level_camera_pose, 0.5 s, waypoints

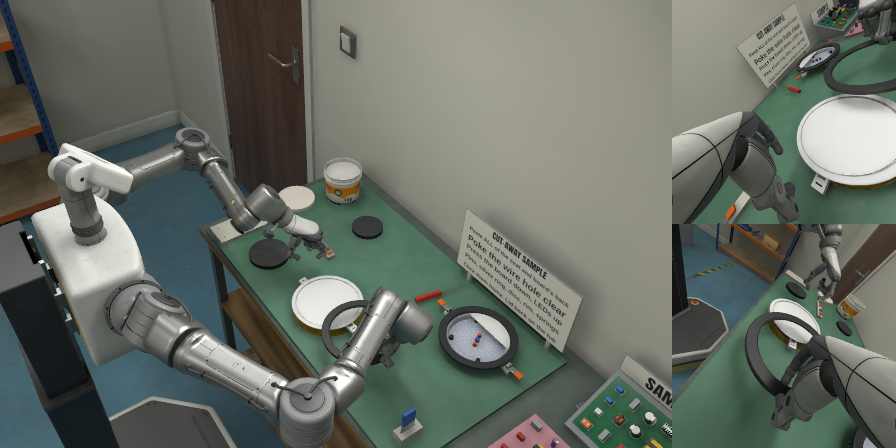R 112 1320 992, 2 99 -11, -43 10 90, 6, tips 17 34 122, 19 64 123, 7 48 68, -11 46 61. L -75 1302 1324, 3 100 -4, -99 2 -11, 28, tips 14 -19 122, 17 -79 124, 7 -47 80, -11 -43 71. Base. Camera 1402, 0 66 75, 100 0 0
R528830498502599489457510590006t500500500i500500500m500500500r500500500 L481826581503600496401502489028t500500500i500500500m500500500r500500500 B500500500

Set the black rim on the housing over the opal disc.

R509829521498599489470510595000t501508497i501492496r500499500 L480825586500600499402500522018t501493500i501510500m500500499r500500499
